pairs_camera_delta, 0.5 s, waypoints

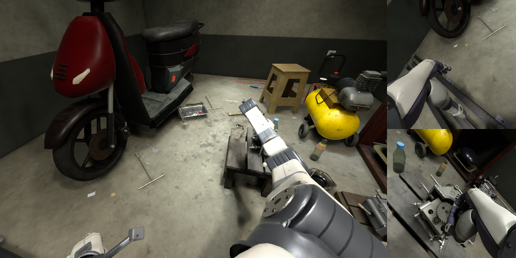R 372 35 880, 7 77 63, 99 -10 1, 0, tips 18 35 106, 19 55 108, 7 45 64, -10 42 57, -22 41 51. L -238 351 435, 0 81 59, 69 43 -58, 96, tips 15 12 123, 21 -106 124, 4 -106 125, -13 -107 122, -28 -104 102. Base. Camera 888, 0 -81 -59

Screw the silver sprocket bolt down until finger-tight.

R: position x=+1 y=-1 z=+2 rotation rx=-2.4 ry=-24.3 rz=-19.9 grip=+4 thumb thumb_x=+0 thumb_y=-3 thumb_z=+0 index index_x=+0 index_y=+4 index_z=-1 middle middle_x=+0 middle_y=+0 middle_z=+0 ring ring_x=+0 ring_y=+0 ring_z=+0 little little_x=+0 little_y=+0 little_z=+0 | L: position x=+0 y=+0 z=+0 | base forward=+0 left=+0 turn_left=+0.0
